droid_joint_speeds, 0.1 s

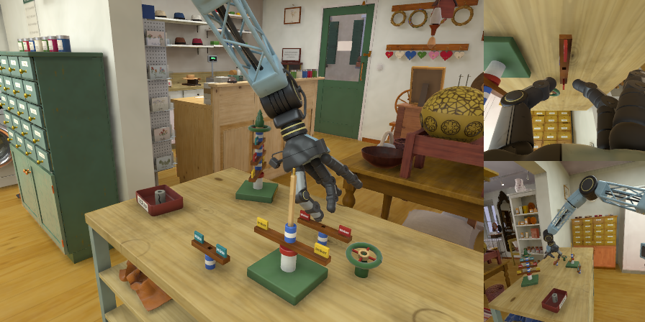R joints 51 59 19 80 -62 50 27, 622 -628 95, -17 -46 -87, 92 -40 4, 30, tips 0 -27 176, 30 118 163, 0 26 178, -30 125 157. Torso joints 633. Camera -91 -700 431, 89 34 -31, 37 -93 1

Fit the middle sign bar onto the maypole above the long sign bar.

[-0.04, 0.10, -0.06, -0.03, -0.04, -0.07, 0.06, 0.80, 0.000, 0.000, 0.000, 0.000, 0.000, 0.000, 0.000, 0.000, 0.000, 0.000, 0.000, 0.000, 0.000]
